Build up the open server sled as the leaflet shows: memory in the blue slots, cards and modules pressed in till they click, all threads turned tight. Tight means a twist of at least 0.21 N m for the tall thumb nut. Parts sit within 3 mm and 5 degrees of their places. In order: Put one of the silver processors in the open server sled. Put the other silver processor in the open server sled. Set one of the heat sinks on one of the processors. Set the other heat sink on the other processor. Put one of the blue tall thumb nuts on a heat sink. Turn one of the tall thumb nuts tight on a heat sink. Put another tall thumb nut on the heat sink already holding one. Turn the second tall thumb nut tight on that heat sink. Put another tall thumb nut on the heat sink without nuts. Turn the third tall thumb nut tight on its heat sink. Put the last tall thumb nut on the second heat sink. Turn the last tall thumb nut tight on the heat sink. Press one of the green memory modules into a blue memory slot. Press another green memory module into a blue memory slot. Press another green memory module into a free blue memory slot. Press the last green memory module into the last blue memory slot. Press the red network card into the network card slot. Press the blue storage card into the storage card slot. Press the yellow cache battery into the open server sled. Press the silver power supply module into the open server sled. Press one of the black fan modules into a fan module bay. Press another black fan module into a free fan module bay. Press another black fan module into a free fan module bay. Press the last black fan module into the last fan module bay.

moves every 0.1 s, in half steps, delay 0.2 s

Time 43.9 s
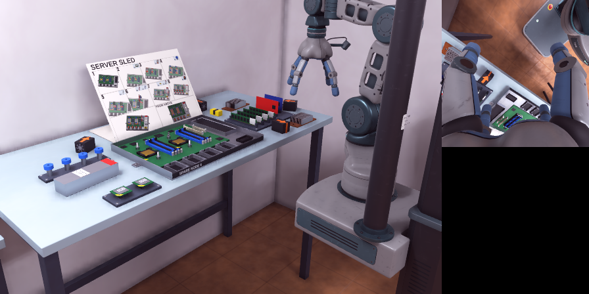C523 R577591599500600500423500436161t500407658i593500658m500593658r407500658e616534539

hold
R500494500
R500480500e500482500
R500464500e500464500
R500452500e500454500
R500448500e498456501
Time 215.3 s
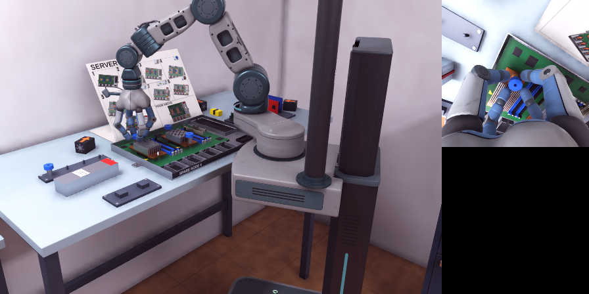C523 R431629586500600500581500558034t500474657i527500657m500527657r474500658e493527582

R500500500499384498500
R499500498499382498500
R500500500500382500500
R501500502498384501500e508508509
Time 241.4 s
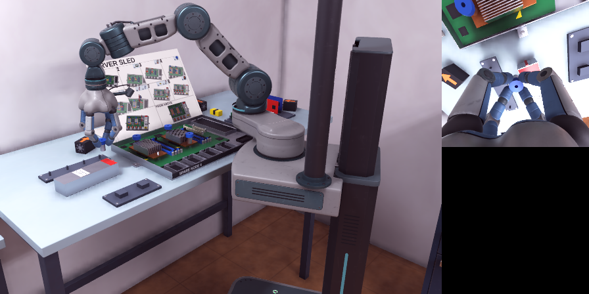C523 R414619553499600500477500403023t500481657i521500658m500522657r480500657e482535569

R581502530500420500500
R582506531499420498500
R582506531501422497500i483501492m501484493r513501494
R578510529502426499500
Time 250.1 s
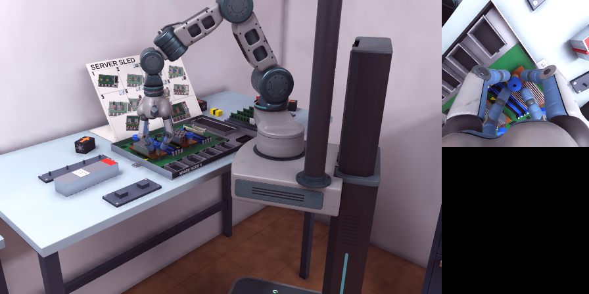C523 R451629567500600500415500552035t500473657i527500658m500527658r473500658e511526579

R500500500500384500500
R500500500500382500500
R500500500500382500500
R500500500500384500500e500502500
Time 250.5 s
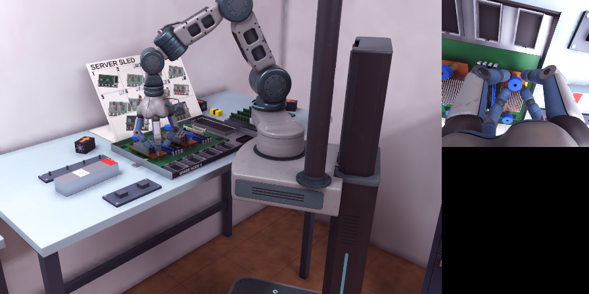C523 R451629567500600500404500471035t500473657i527500658m500527658r473500658e511525579

R499500498500384500500
R502500499501382502500
R500500500501382502500
R500500500502384499500
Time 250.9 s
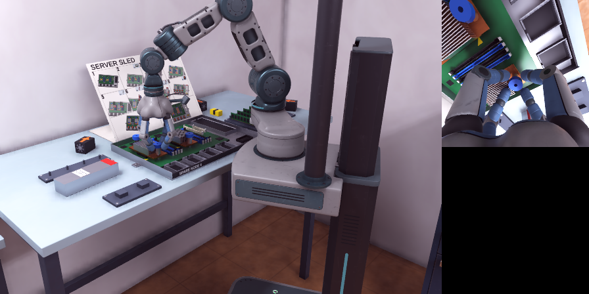C523 R451629567500600499458499409035t500473657i527500658m500527658r473500658e511525579

R500500500502384499500
R500500500500384500500e504506499
R500498500500382500500
R503498501500382500500t500502500i497500500m500497500r502500500
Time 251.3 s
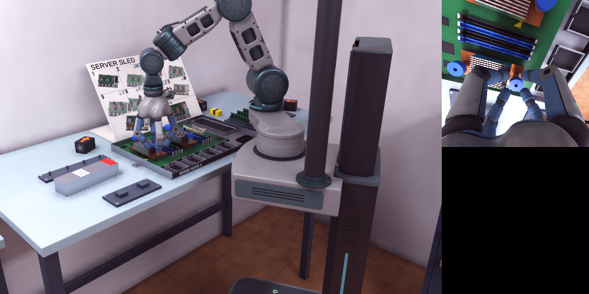C523 R451629567500600500539500408035t500473657i527500658m500527658r473500658e510524579

R499500498501384502500t500505500i495500500m500495500r505500500
R498502501501386502500i495500500m500494500r505500500
R501500502500450500500t500505500i495500500m500494500r505500500
R500500500500540500500t500505500i495500500m500494500r505500500
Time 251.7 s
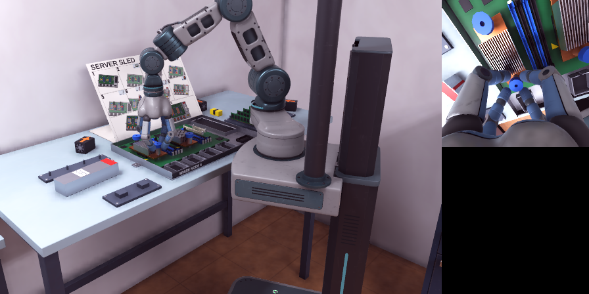C523 R451629567500600500595500468029t500476657i524500658m500524658r475500658e511525579

R500500500500598500500t500505500i495500500m500500499r505500500
R500500500500616500500t500502499i496500498m500494497r504500498
R499500498500616500500t500505497i490500495m500488494r509500495e504506499
R499500498500616500500t500509495i485500492m500482492r515500492
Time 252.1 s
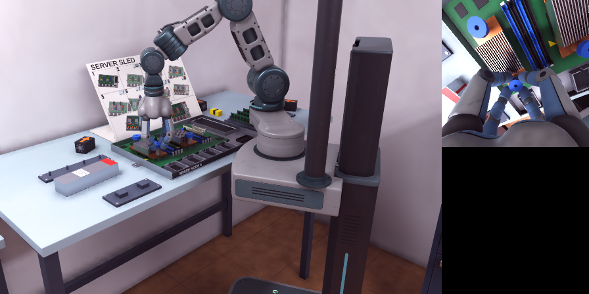C523 R451629567500600500582500442024t500480658i521500659m500523658r479500658e510524579

R500500500498616501500t500509495i484500492
R497500499498618501500
R497498499500618500500
R497498499500616500500
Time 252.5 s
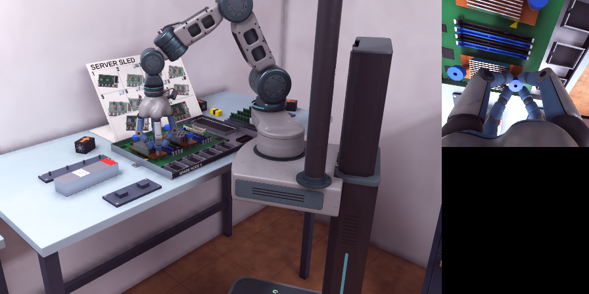C523 R451629567500600500512500401021t500481657i520500657m500521658r480500657e511525579

R497498499500616500500
R497498499500616500500
R497498499500616500500e504508499
R497498499500616500500
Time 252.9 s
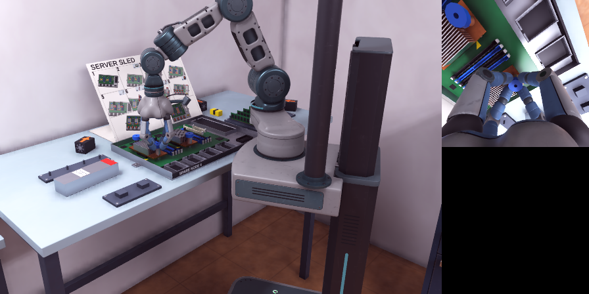C523 R451629567500600500434500425021t500480657i520500657m500521657r480500657e511525579

R497498499499618503500
R497498499500618500500
R497498499500616500500
R497498499500616500500
